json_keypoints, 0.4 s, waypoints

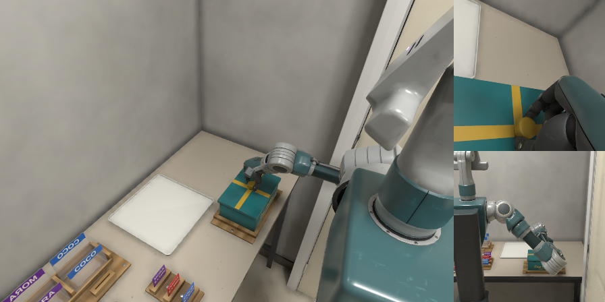R 346 -403 918, 1 -1 -100, 81 -59 1, 12, tips 15 27 124, 15 63 125, 7 45 63, -10 42 56, -22 41 51. Base. Camera 170 287 1628, 29 -72 -63, -92 -40 4
{"arm": {"points": [345.5, -401.8, 1038.5, 333.3, -393.3, 918.3, 359.5, -412.4, 918.7], "thumb": [14.9, 26.6, 124.3], "index": [15.1, 63.4, 125.5], "middle": [7.0, 44.6, 63.1], "ring": [-9.7, 42.1, 56.4], "little": [-21.8, 41.3, 51.3]}, "base": [0.0, 0.0, 0.000]}

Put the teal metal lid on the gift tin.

{"arm": {"points": [345.6, -401.4, 1028.7, 338.5, -396.5, 908.6, 354.7, -408.3, 908.8], "thumb": [16.0, 41.1, 120.4], "index": [17.1, 49.8, 121.5], "middle": [6.9, 44.7, 63.0], "ring": [-9.9, 41.4, 56.5], "little": [-21.0, 40.5, 52.1]}, "base": [0.0, -0.2, 0.000]}
